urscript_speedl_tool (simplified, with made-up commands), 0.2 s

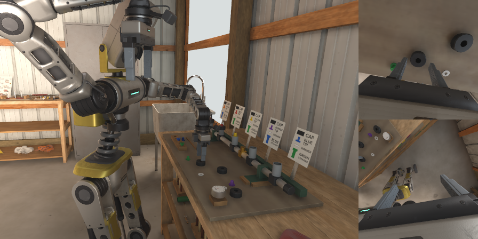R -100 31 620, 0 100 0, -20 0 -98, 110. L 116 438 1080, 0 100 0, 23 0 -97, 57. Base. Camera 499, 1 23 97, 100 -2 0

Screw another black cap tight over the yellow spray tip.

right: speedl(in_tool([0.000, 0.000, 0.000, 0.00, 0.00, 0.00]), a=5)
right: rq_move(0)
left: speedl(in_tool([-0.001, -0.001, 0.005, 0.00, 0.00, 0.00]), a=5)
left: rq_move(124)
set_base([0.000, 0.000, 0.00])
